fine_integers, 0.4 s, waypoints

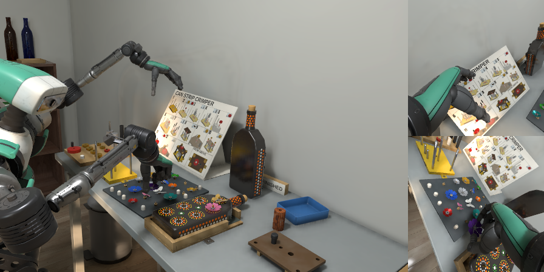R 524 -191 85, 0 0 -100, 57 82 0, 21, tips 16 21 107, 17 70 107, 6 43 71, -10 40 63, -22 39 57. L 666 265 296, 20 -31 -93, -98 -4 -19, 96, tips 15 12 123, 21 -106 124, 4 -106 125, -13 -107 122, -28 -104 102. Base. Camera 354 -1146 555, 31 90 -30, 95 -31 4
52403,-19076,8484,9443,29932,54,2103,1630,2067,10652,1687,7019,10742,621,4321,7083,-951,4044,6282,-2166,3913,5675,66551,26452,29583,21399,-21125,5583,9600,1509,1201,12308,2107,-10566,12423,399,-10620,12530,-1252,-10690,12154,-2812,-10438,10221,0,0,0

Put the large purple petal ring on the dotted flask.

55140,-27940,8567,6268,30773,-65,1964,1611,2134,10614,1697,6840,10694,619,4321,7073,-958,4051,6275,-2149,3913,5663,66561,26480,29582,21400,-21124,5581,9600,1509,1201,12308,2107,-10566,12423,400,-10620,12530,-1251,-10690,12154,-2812,-10438,10221,-8,-5,-1
